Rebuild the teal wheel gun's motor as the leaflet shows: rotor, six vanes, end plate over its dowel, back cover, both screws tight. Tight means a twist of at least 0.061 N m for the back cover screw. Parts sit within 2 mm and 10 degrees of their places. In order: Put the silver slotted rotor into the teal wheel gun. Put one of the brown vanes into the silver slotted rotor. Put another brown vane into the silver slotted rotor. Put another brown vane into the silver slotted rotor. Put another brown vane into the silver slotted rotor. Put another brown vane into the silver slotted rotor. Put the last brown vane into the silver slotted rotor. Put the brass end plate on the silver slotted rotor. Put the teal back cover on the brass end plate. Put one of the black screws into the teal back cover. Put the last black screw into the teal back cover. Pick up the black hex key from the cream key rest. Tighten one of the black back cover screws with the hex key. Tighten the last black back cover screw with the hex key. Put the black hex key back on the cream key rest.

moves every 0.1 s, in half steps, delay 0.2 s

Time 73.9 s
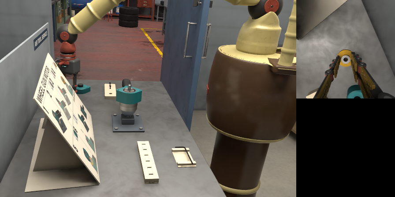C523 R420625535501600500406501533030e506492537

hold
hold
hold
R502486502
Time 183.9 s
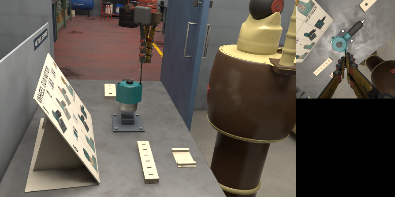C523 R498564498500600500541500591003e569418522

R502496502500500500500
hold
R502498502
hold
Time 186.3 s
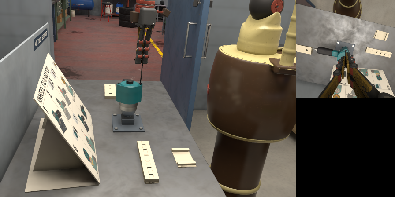C523 R495565498500600500517500402003e566420522

R507498509498618500500
R507498507498618500500
R509498507500620498500
R509498505500620498500
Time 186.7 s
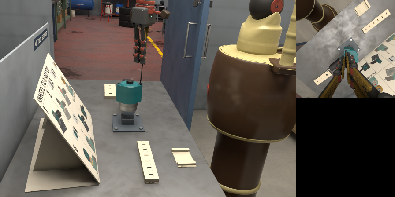C523 R495565500499600500443500418003e567420523

R508498503498618498500
R510498503498618500500
R510498501498618500500
R510498499498618500500
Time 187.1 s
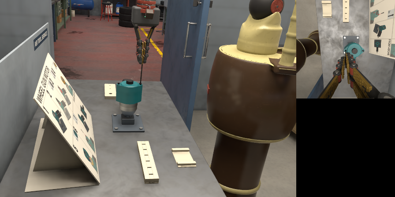C523 R497565500500600500400500504003e568419523

R508498497498618498500
R508498497498608498500
R504492499
R502488502500498500500
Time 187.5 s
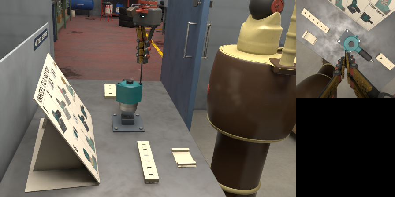C523 R498565500500600500438500578003e568419523

R501486504500440500500
R499490506500402500500
R497496506500388500500
R495498505500384500500
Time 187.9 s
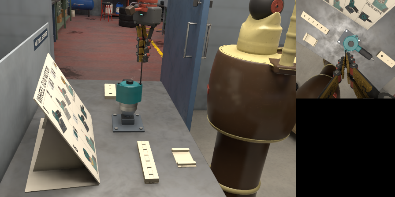C523 R498563500500600500415500553003e569419523

R494498503500384502500
R496496501500384502500
R498496500502384500500
R498496498502384500500
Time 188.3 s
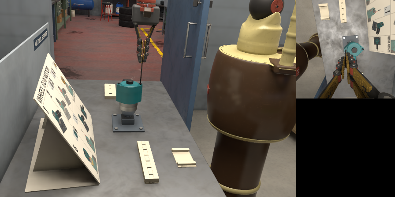C523 R496564500500600500402500480003e568419523

R497498496500384500500
R499498496500384500500
R502496498500384500500
R501496496500384502500
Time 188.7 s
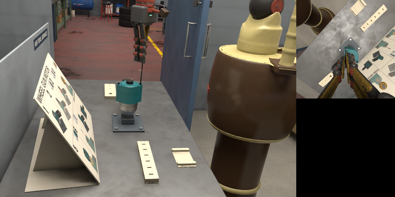C523 R495564499500600500463500407003e567420522

R503496495500384502500
R505498495502382500500
R506498497502382500500
R506498497500384500500
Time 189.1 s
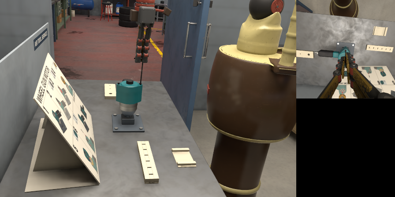C523 R495564498500600500537500407003e567419522

R508496499500384500500
R510496501500384500500
R510496501500384500500
R508496501500384500500
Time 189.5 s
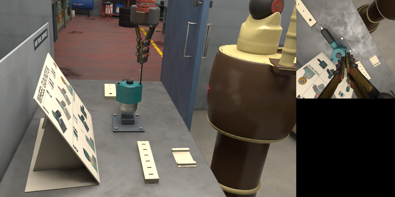C523 R496564497500600500595500470003e567419522

R508498503500384502500
R509498505500384502500
R507496507500384500500
R507496507502392500500
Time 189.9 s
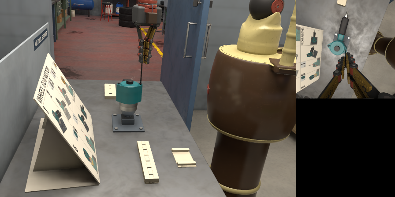C523 R498564497500600500584500554003e568419522

R505498505500432500500
R503498504500474500500
R503496504
hold
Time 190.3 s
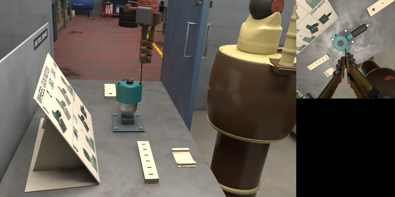C523 R498564498500600500536500593003e569419522

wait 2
R502498502
R502500502
R502500502
R502502502
R502504502
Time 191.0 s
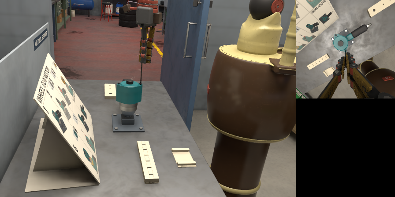C523 R498564498500600500536500593003e569419522

hold
hold
R502500502
R504496501
R504494501
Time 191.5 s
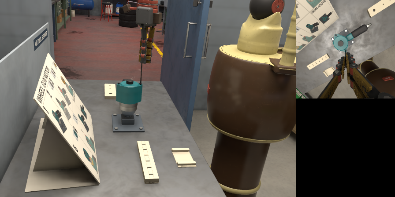C523 R498564498501600500536500593003e568419522

hold
R504496501
R502500502
R502502502
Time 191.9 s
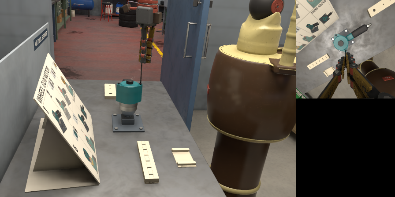C523 R498564498500600500536500593003e569419522

hold
R503502504
hold
hold
